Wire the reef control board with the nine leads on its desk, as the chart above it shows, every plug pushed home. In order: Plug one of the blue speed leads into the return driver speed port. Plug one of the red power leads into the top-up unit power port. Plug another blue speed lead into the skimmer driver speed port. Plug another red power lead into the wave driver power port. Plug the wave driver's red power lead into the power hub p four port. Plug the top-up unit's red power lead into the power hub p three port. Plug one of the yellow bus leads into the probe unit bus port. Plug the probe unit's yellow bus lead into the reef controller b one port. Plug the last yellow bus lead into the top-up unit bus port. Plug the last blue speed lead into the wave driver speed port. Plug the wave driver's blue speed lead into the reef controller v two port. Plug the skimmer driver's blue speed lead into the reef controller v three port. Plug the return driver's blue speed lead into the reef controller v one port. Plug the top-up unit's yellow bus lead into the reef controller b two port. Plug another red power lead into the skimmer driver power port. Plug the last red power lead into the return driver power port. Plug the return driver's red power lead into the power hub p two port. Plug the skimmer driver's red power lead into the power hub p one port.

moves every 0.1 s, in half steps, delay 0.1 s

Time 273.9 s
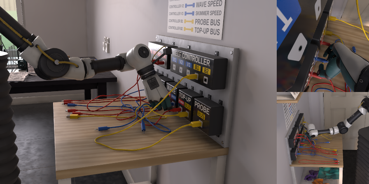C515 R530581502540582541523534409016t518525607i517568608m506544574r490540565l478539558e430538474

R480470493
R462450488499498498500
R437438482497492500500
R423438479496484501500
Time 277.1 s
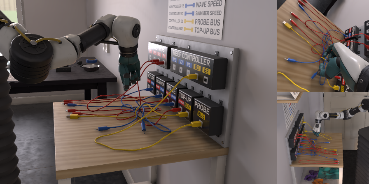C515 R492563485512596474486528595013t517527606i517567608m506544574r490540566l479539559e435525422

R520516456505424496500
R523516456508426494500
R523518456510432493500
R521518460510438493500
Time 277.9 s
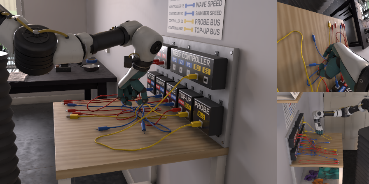C515 R500571470531595505417525550013t517527606i517567608m506544574r490540566l479539559e438520421

R511522495508472497500
R511522505503482498500
R506512508502490499500
hold
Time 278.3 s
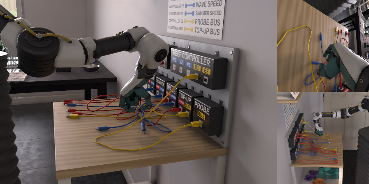C515 R503576468531594516409524533013t517527606i517567608m506544574r490540566l479539559e439522426

hold
R497512502490492493500
R498528507481484487500
R499536513475480483500
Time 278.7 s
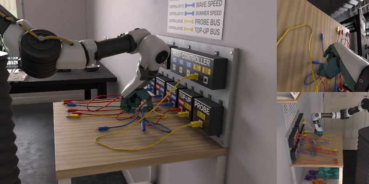C515 R503577468532593516408526530013t517527606i517567608m506544574r490540566l479539559e438524428

R501534512477482485500
R505532511483488490500
R510530510
R511524509
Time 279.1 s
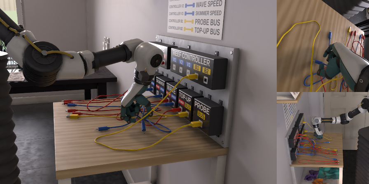C515 R504585470539592506408538514013t517527606i517567608m506544574r490540566l479539559e436532438

R506516508
R502508506
R501502504
hold
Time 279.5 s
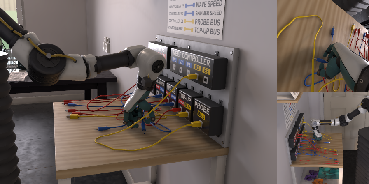C515 R506589472539592506408538513013t517527606i517567608m506544574r490540566l479539559e436533444

R498498501
hold
hold
hold
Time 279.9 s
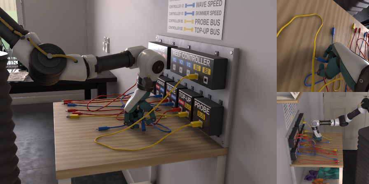C515 R507590472539592505409538513013t517527606i517567608m506544574r490540566l479539559e436533445

Rt500504500i500495500
hold
Ri501495500
Rt500502500i501495500
Rt500502500i501495500
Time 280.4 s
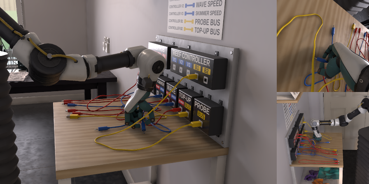C515 R507590472539592505409539513007t517531606i518562608m507544574r490540566l479539559e436533445

Rt500502500i500495500
Rt500503500i500495500
Ri500497500
Rt501504498i501496497m500500499r500500499l500500499
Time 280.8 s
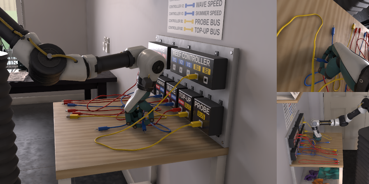C515 R507590472539592505409538513002t517533607i518557609m507544574r490540566l479539559e436533445

Rt501509495i502491494m500500497r500500497l500500497
Rt502512492i503488491
Rm500500497r500500497l501500497
R497492500t500510495i502490494m500500497r500500497
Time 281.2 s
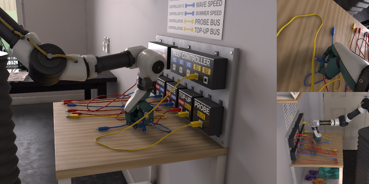C515 R507590472539592505409539513001t518534606i518556608m507544571r490540563l479539557e436533445

R497486500t500507497i502492496m500500497r500500497l501501498
R497478500m500500497r500500497l500500498
R496470501m500500497r500500497l500500498
R497462500m500500497l500500498
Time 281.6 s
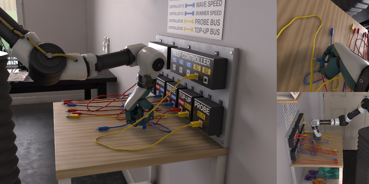C515 R507588472539592506409538513001t518534606i520556608m507544567r490540560l479540554e437533444

R497454500
R497458500m500500497r499501498l500501499
hold
R496492501
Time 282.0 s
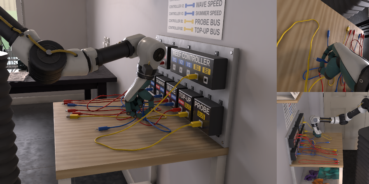C515 R507580472540592505409539513001t518534606i520556608m507544564r490541557l479540552e438531441

Rm500501499r500502499l500501499
hold
R498496501
hold
hold
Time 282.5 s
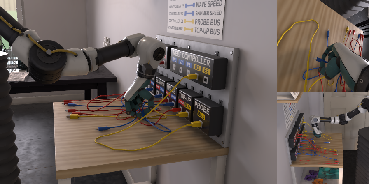C515 R507580472539592505409538513001t518534606i520556608m507545562r490543556l478542551e438530441

hold
hold
hold
R498490497495506496500
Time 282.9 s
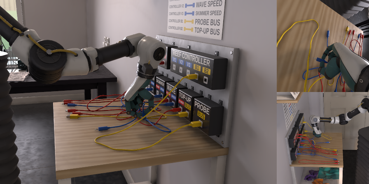C515 R507580472539592505409538513001t518534607i520556608m507545562r490543556l478542551e438530441

R498484494489514491500
R499474491481524484500
R499468491477532479500
R496458491478540474500
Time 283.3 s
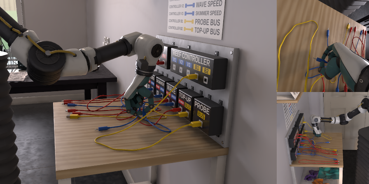C515 R507578471545589495412545518001t518534607i520556608m507545562r490543556l478542551e437531441

R491452494479548468500
R486446501482558466500
R478450514491564467500
R474462529503568480500
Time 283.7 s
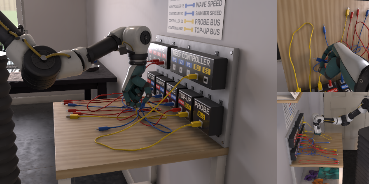C515 R506568469555576466433564536002t518534607i520556608m507545562r490543556l478542551e433535440

R469480540514572495500
R473494542519572513500t501508496i500492495
R479502533522568526500t502510495i501490494
R486498518520568530500t502511494i502489493
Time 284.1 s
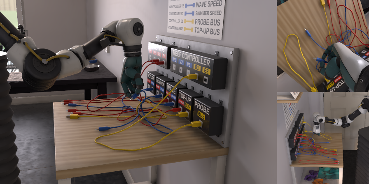C515 R500564475537576448461564566002t518534607i519556608m507545562r490543556l478542551e433536445

R490490503516570528500t502513493i503487492
R492478493509572523500t501514492i501486491
R495472486503576520500t501510495i501490494r500501499
R497468482495576514500t501508496i502491495
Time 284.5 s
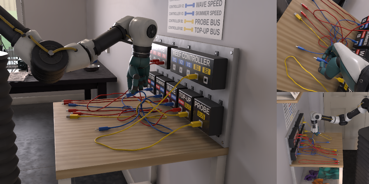C515 R497563476496586449488551585002t518534607i519556608m507545562r490543556l478542551e439530443

R500468480491576509500t501507496i500492495
R503470480488576501500
R505474484485576496500
R508478487483576490500i502491495
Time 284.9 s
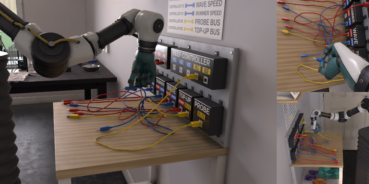C515 R496558473464582456529555578001t518534606i519556609m507545562r490543556l478542551e441525438

R510480493482574486500t501509496i502490494
R512482496483574480500t502511495i502488493
R514482502487572475500t502512494i502487491
R515484507488570469500t502514493i503485490
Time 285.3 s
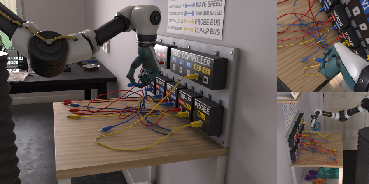C515 R498554472451582470568558546001t518534606i519557609m507545562r490543556l478542551e441524435

R515484511491568464500t502515492i503484489
R513482515496566461500
R513480518498564457500
R513474521504562455500
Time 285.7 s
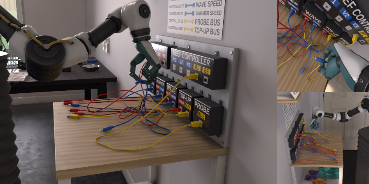C515 R502552474461591487592540503001t518534606i518556609m507545562r490543556l478542551e438528435

R509470523507562452500
R505464524511560450500
R502462523513558451500
R498456521516558451500
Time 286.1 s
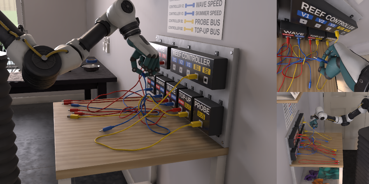C515 R506547479490599502593510464001t518534607i518556609m507545562r490543556l478542551e433535441

R496454518520556453500
R496456515521556455500
R502460513521556460500
R511470512520552470500
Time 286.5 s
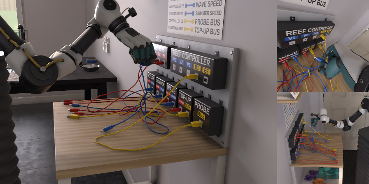C515 R507539483526596513571490430001t519534607i518556609m507545562r490543556l478542551e427542452

R523480511519548479500
R535492504517542490500
R546504501518538497500
R558528502514530499500
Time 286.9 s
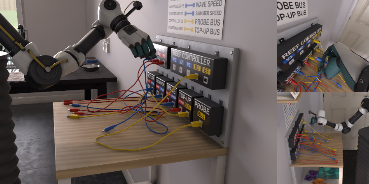C515 R513535485546588513541492409001t519534607i518556609m507545562r490543556l478542551e428542464

R564550506511524502500
R553554508
R536542508
R515522507500500500500
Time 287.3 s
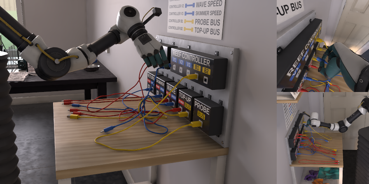C515 R525543486547588512525500403001t518534607i518556609m507545562r490543556l478542551e433537470

R502506503
Rt500511494i503488491
Rt499506497i502492494
hold
